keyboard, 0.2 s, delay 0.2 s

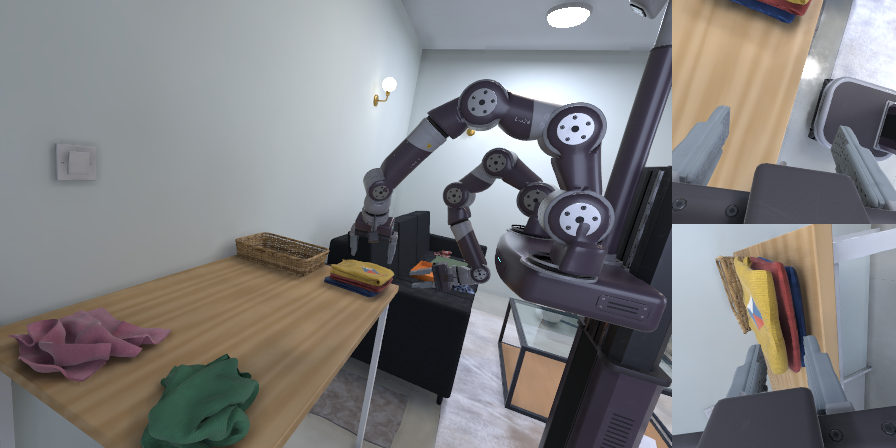R 348 386 1125, -85 37 39, 34 93 -15, 36. L 139 244 879, 13 89 44, 95 1 -30, 94. Base. Camera 463, 3 19 98, 99 -14 0

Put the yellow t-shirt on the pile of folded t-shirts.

R> a20 f1 w4 q1 z24 L> d2 r1
